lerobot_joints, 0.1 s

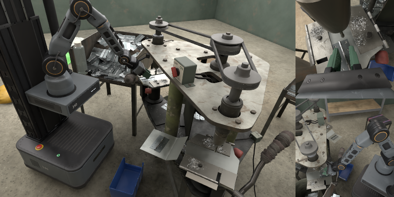R joints -42 27 124 20 -20 167, 451 326 659, 63 41 -66, 55 -84 0, 24. Torso joints 231. Camera 856 -696 1267, -29 76 -59, 92 38 3
{"j1.pos": -42.3, "j2.pos": 26.5, "j3.pos": 123.9, "j4.pos": 20.3, "j5.pos": -19.8, "j6.pos": 167.1, "grip.pos": 26, "t1.pos": 230.7}

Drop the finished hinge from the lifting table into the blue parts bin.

{"j1.pos": -42.6, "j2.pos": 27.4, "j3.pos": 123.5, "j4.pos": 20.4, "j5.pos": -21.0, "j6.pos": 166.7, "grip.pos": 26, "t1.pos": 230.7}
